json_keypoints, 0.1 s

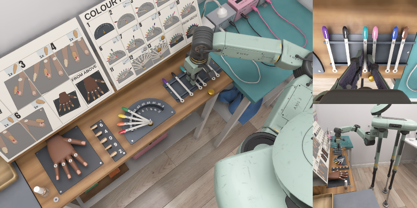R 626 51 32, 0 0 -100, 40 -92 0, 10. Base. Camera 109 338 1048, 40 -10 -91, -24 -97 1
{"arm": {"points": [626.2, 51.2, 152.5, 620.1, 65.1, 32.5, 632.4, 37.3, 32.5]}, "base": [0.0, 0.0, 0.000]}

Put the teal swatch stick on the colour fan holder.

{"arm": {"points": [626.1, 51.3, 149.9, 620.2, 65.1, 29.9, 632.4, 37.3, 29.9]}, "base": [-0.1, -0.2, 0.000]}
